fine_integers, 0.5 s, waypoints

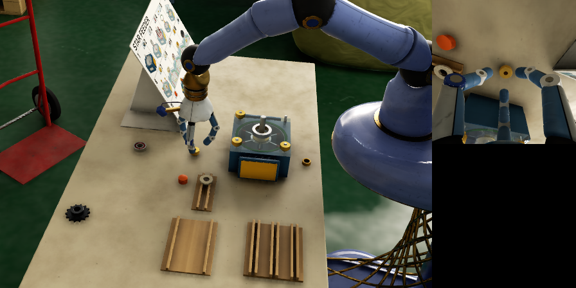R 579 123 44, -1 0 -100, 7 -100 0, 44, tips 0 -30 146, 26 15 147, -25 15 146. Base. Camera 187 1270 980, 22 -76 -61, -95 -31 4
57857,12293,4434,-31395,-1048,195,4358,0,-2989,14637,2587,1530,14678,-2534,1498,14648,0,0,0

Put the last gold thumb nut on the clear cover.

58072,12105,2671,-31384,-988,159,3860,0,-2789,14637,2287,1279,14628,-2234,1348,14598,1,2,0
